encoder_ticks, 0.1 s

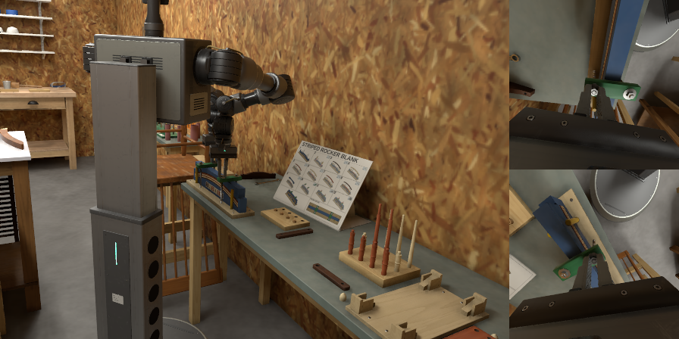R joints 79 14 -115 119 -70 -23 158, 354 -120 150, 0 0 -100, -58 82 0, 12. L joints 89 -8 -131 68 -51 13 -142, 547 20 150, 0 0 -100, -73 68 0, 12. Torso joints 894. Base. Camera -1223 -902 667, 89 36 -27, 39 -92 5
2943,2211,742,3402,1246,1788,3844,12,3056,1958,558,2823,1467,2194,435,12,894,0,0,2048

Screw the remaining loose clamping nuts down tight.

2942,2212,742,3401,1247,1789,3843,22,3055,1957,557,2822,1468,2195,434,27,894,0,0,2048
